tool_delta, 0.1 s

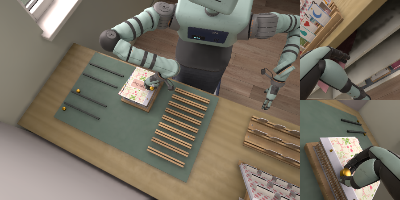R -90 975 464, -2 100 1, -100 -2 0, 14, tips 13 26 104, 18 54 106, 4 52 105. L 524 1112 426, 0 100 1, 27 -1 96, 81, tips 13 10 103, 18 -89 104, 3 -90 105. Base. Camera 1832, -10 92 37, 99 10 0

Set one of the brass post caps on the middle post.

R500500502500500500486t501511496i499491497m500497499 L500500500500500500500 B500500500
